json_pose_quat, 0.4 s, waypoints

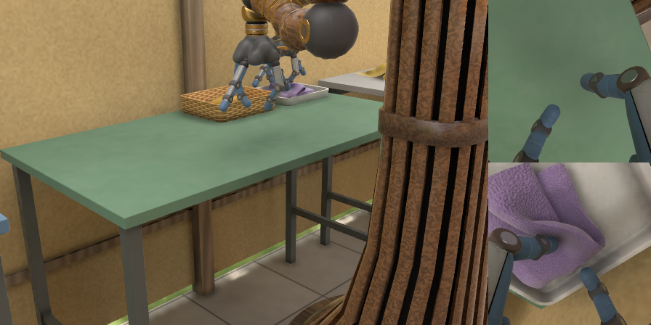R 805 -405 50, 7 0 -100, 99 9 7, 46, tips 0 -33 179, 146 0 158, 0 33 179, -146 0 158. L 393 107 121, 0 0 -100, -98 -19 0, 45, tips 0 32 179, 146 0 157, 0 -32 179, -146 0 158. Base. Camera -675 1120 459, 70 -63 -33, -67 -74 -2
{"right": {"position": [0.805, -0.405, 0.050], "rotation": [0.026, 0.675, 0.737, 0.026], "gripper": 0.046, "thumb": [0.000, -0.033, 0.179], "index": [0.146, 0.000, 0.158], "middle": [0.000, 0.033, 0.179], "ring": [-0.146, 0.000, 0.158]}, "left": {"position": [0.393, 0.107, 0.121], "rotation": [0.001, -0.773, 0.635, 0.001], "gripper": 0.045, "thumb": [0.000, 0.032, 0.179], "index": [0.146, 0.000, 0.157], "middle": [0.000, -0.032, 0.179], "ring": [-0.146, 0.000, 0.158]}, "base": [0.000, 0.000, 0.000]}

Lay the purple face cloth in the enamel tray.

{"right": {"position": [0.791, -0.413, 0.103], "ring": [-0.147, 0.000, 0.157]}, "left": {"index": [0.146, 0.000, 0.158]}}
